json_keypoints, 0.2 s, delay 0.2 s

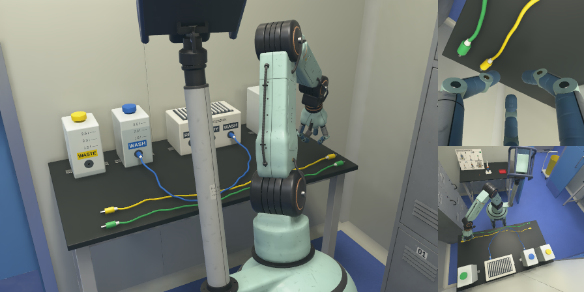R 315 -387 896, 26 -31 -91, 95 26 19, 36, tips 0 -26 147, 23 13 147, -23 13 147. Base. Camera -784 523 1521, 82 -39 -43, -43 -90 -1
{"arm": {"points": [284.0, -350.2, 1005.9, 288.9, -394.5, 891.1, 342.0, -380.2, 901.4], "thumb": [0.0, -25.7, 146.7], "index": [22.7, 12.8, 146.6], "middle": [-22.6, 13.3, 146.9]}, "base": [0.0, 0.0, 0.000]}

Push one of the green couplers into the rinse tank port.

{"arm": {"points": [250.4, -386.3, 995.4, 240.4, -429.9, 880.6, 295.8, -431.6, 890.2], "thumb": [0.0, -25.2, 146.6], "index": [23.0, 12.4, 146.6], "middle": [-23.3, 12.8, 147.0]}, "base": [-0.1, 0.0, 0.000]}
